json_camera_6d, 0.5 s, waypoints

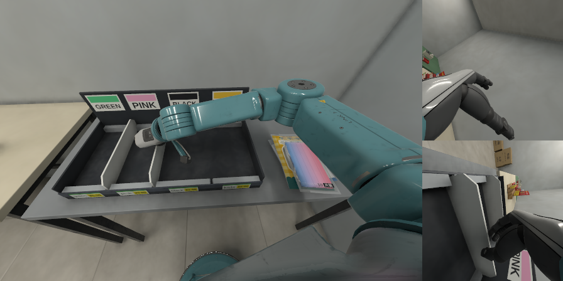R -189 2 491, -8 6 99, -99 14 -9, 29, tips 15 23 125, 21 68 126, 4 66 125. L -320 -79 -198, 18 -87 46, 96 25 10, 96, tips 15 12 123, 21 -106 124, 4 -106 125. Base. Head -20 48. Camera 459, 0 -67 -74
{"right": {"position": [-0.189, 0.002, 0.491], "rotation": [0.141, 0.989, -0.046, -0.986, 0.136, -0.092], "gripper": 0.029, "thumb": [0.015, 0.023, 0.125], "index": [0.021, 0.068, 0.126], "middle": [0.004, 0.066, 0.125]}, "left": {"position": [-0.320, -0.079, -0.198], "rotation": [0.198, -0.422, -0.885, 0.963, 0.252, 0.095], "gripper": 0.096, "thumb": [0.015, 0.012, 0.123], "index": [0.021, -0.106, 0.124], "middle": [0.004, -0.106, 0.125]}, "base": [0.000, 0.000, 0.000], "head": [-0.349, 0.838]}

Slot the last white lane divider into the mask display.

{"right": {"position": [-0.189, -0.035, 0.438], "rotation": [0.141, 0.989, -0.046, -0.986, 0.136, -0.091], "gripper": 0.032, "thumb": [0.015, 0.023, 0.125], "index": [0.021, 0.070, 0.126], "middle": [0.004, 0.069, 0.125]}, "left": {"position": [-0.320, -0.081, -0.198], "rotation": [0.197, -0.422, -0.885, 0.963, 0.252, 0.095], "gripper": 0.096, "thumb": [0.015, 0.012, 0.123], "index": [0.021, -0.106, 0.124], "middle": [0.004, -0.106, 0.125]}, "base": [0.000, -0.001, 0.000], "head": [-0.347, 0.839]}
